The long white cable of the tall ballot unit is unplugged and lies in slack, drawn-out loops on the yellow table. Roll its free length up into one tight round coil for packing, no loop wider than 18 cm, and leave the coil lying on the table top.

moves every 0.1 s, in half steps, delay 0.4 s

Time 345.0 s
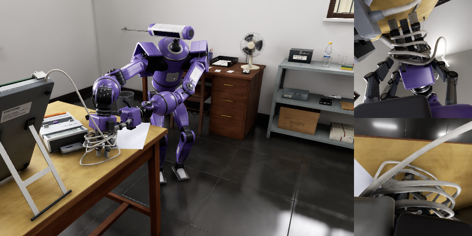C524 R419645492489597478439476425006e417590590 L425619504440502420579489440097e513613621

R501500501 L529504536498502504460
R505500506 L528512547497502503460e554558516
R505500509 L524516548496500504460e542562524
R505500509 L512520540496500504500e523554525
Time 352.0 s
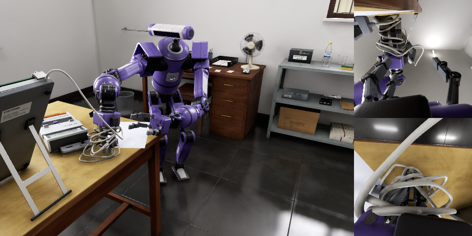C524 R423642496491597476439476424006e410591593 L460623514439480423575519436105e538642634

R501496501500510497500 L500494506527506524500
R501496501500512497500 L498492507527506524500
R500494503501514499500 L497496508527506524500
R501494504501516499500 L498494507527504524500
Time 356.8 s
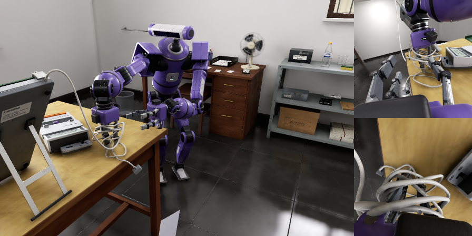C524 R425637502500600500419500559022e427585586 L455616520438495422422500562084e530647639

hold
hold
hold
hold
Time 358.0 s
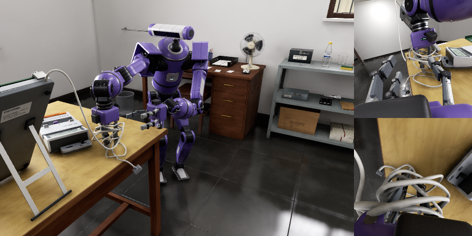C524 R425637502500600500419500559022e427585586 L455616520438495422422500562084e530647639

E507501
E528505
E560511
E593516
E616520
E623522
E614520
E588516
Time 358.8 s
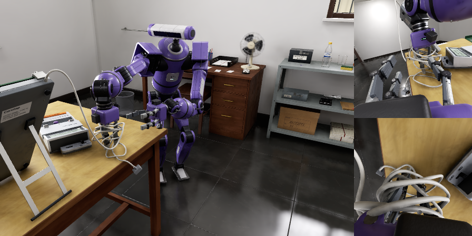C524 R425637502500600500419500559022e427585586 L455616520438495422422500562084e530647639

E553509
hold
hold
hold
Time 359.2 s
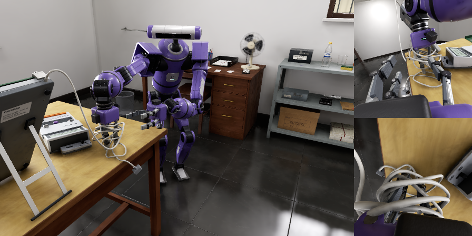C524 R425637502500600500419500559022e427585586 L455616520438495422422500562084e530647639

hold
hold
hold
E500503
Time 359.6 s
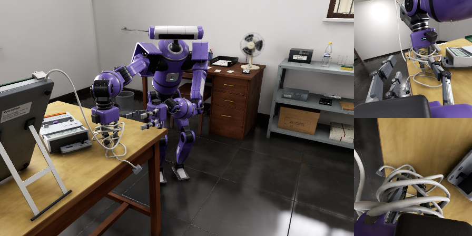C524 R425637502500600500419500559022e427585586 L455616520438495422422500562084e530647639

E500522
E500551
E500579
E500593
E500587
E500560
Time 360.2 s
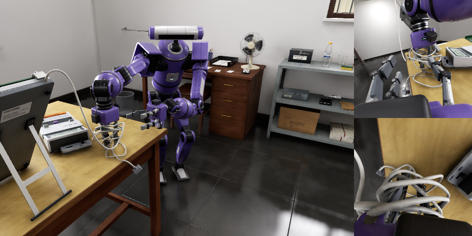C524 R425637502500600500419500559022e427585586 L455616520438495422422500562084e530647639

hold
hold
hold
hold
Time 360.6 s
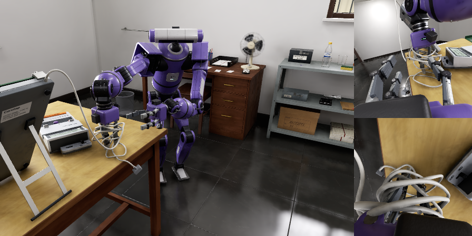C524 R425637502500600500419500559022e427585586 L455616520438495422422500562084e530647639

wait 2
E499499
E489486
E468458
E444426
E427403
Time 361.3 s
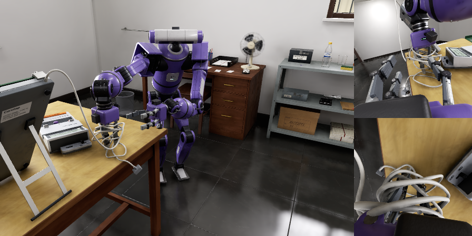C524 R425637502500600500419500559022e427585586 L455616520438495422422500562084e530647639

E424398
E436415
E460447
hold
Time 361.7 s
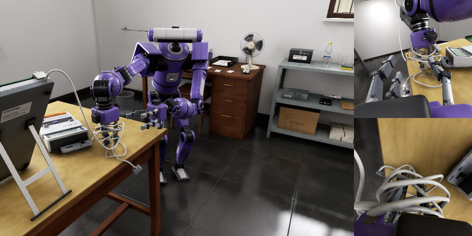C524 R425637502500600500419500559022e427585586 L455616520438495422422500562084e530647639

hold
hold
hold
hold
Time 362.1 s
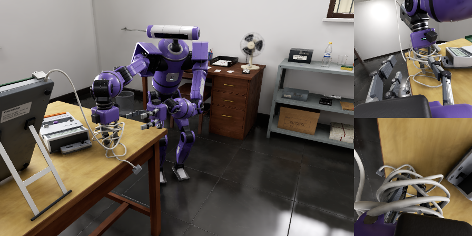C524 R425637502500600500419500559022e427585586 L455616520438495422422500562084e530647639

hold
R500498500
L500498500e496502501
Re492502501 Le494508500
R500498500e487508500 Le495514498
R498496501e489514500 Le494518496
Re490518497 L500498500e492522495
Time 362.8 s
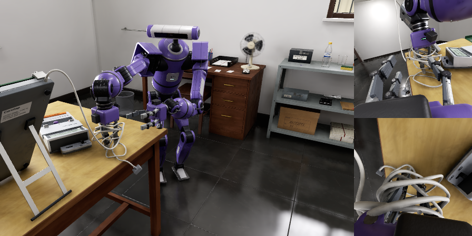C524 R425637502500600500419500559022e427584586 L455616520438495422422500562084e530647639

Re489520498 Le489526493
Re488522496 L500498500e488530491
Re490524495 L500496500e487532488
R501498502e489528493 Le486536486
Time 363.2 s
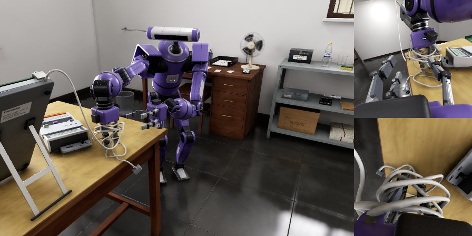C524 R425637502500600500419500559022e425586586 L455616520438495422422500562084e529650638

Re491528493 Le486538484
Re493530492 Le486538484
R500498500e495528491 Le487536481
Re497528491 Le489536481
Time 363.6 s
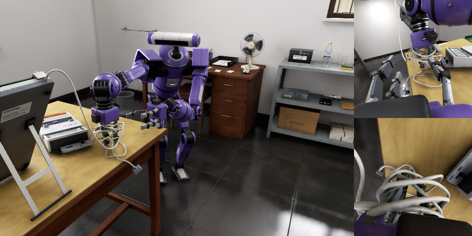C524 R425637502500600500419500559022e422591585 L455616520438495422422500562084e526656636

Re497528491 Le489534481
Re498526490 L500500500e489534481
R500500500e500526489 Le488532479
Re500526489 L500502500e490532478
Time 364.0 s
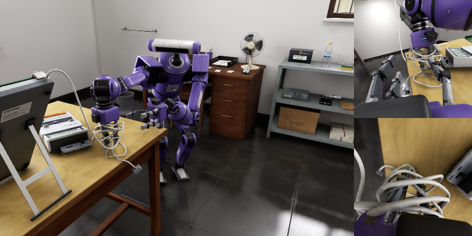C524 R425637502500600500419500559022e420598583 L455616520438495422422500562084e524664633

Re501522491 Le491526482
Re500514494 L500500500e492522484
R501500502e497506497 Le494518485
Re497504497 L500502500e496516489
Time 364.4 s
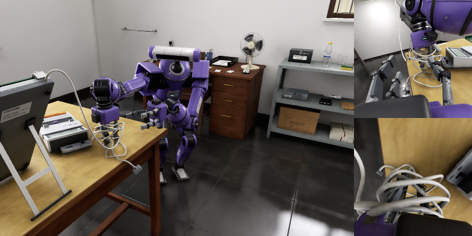C524 R425637502500600500419500559022e419604581 L455616520438495422422500562084e521672628

R500502500 Le497512492
hold
hold
hold
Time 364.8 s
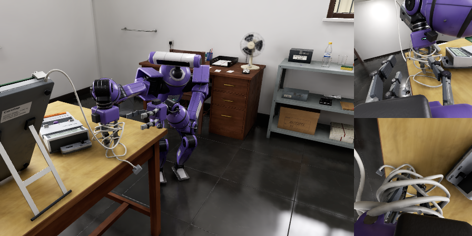C524 R425637502500600500419500559022e419608580 L455616520438495422422500562084e520677624

hold
hold
Le523500487
L500500500e558496472
